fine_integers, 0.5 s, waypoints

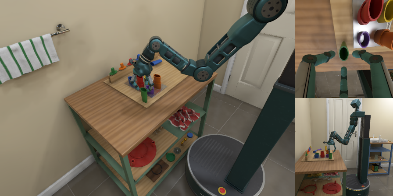R 455 303 122, 1 0 -100, -55 -83 0, 53, tips 0 -35 152, 30 17 153, -30 17 152. Base. Camera -109 806 679, 56 -52 -65, -71 -70 -6
45532,30280,12182,-30048,9088,-94,5297,0,-3490,15214,3014,1740,15270,-3001,1733,15249,0,0,0

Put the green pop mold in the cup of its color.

45621,30322,9349,-30037,9083,23,4268,0,-3008,15283,2545,1442,15294,-2561,1452,15271,22,0,0
